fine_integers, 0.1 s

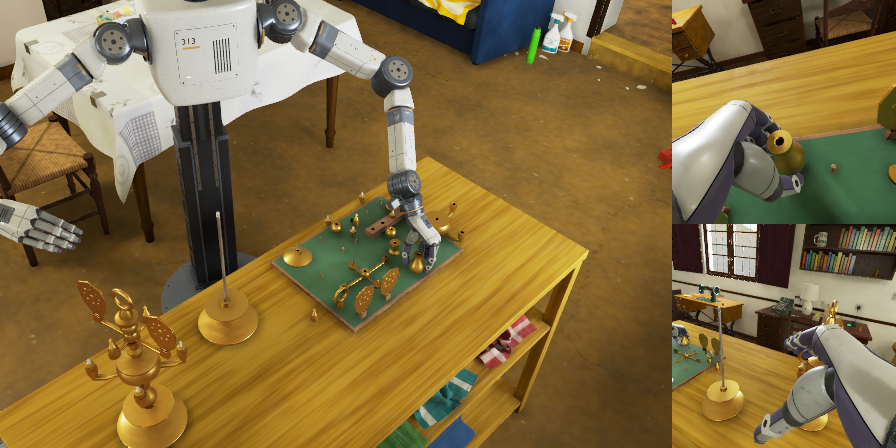R 550 -425 1178, 2 69 -72, 79 44 44, 96, tips 15 -12 123, 21 106 124, 4 106 125, -13 107 122, -28 104 102. L 614 423 855, 23 -30 -93, -80 -60 0, 26, tips 15 -18 125, 15 -75 126, 6 -44 74, -10 -41 66, -21 -39 59. Base. Camera 1721 -324 2156, -68 31 -66, 38 93 4
55035,-42532,117839,-11718,-23886,-9670,9600,1496,-1205,12306,2110,10566,12423,396,10634,12532,-1254,10669,12162,-2813,10437,10222,61445,42301,85536,26183,-13066,5154,2620,1508,-1812,12462,1487,-7505,12594,607,-4359,7388,-1003,-4057,6583,-2103,-3890,5942,0,0,0

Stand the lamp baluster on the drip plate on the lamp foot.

55025,-42536,117840,-11717,-23888,-9670,9600,1492,-1200,12307,2113,10562,12425,393,10631,12533,-1256,10666,12164,-2814,10434,10224,61417,42281,85530,26180,-13067,5151,947,1608,-3145,12251,1686,-5940,12300,607,-4358,7088,-1003,-4057,6283,-2103,-3890,5742,-6,-4,0
